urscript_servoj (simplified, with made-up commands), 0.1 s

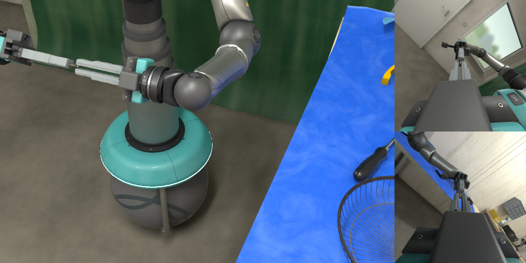R joints 71 44 -96 91 5 44 17, 416 42 210, -1 100 0, 70 1 72, 6. L joints 24 29 -7 86 119 -85 -15, 417 82 209, 1 -100 0, -53 -1 85, 6. Torso joints 188. Camera 1119 605 823, -68 -28 -68, -36 93 -2
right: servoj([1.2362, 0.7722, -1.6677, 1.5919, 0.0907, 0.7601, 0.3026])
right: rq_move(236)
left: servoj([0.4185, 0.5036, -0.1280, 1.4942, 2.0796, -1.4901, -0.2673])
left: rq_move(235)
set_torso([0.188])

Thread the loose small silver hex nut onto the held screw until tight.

right: servoj([1.3276, 0.7572, -1.8028, 1.5869, 0.2419, 0.7775, 0.7109])
right: rq_move(255)
left: servoj([0.4157, 0.4475, -0.0637, 1.4960, 2.0113, -1.5454, -0.7541])
left: rq_move(255)
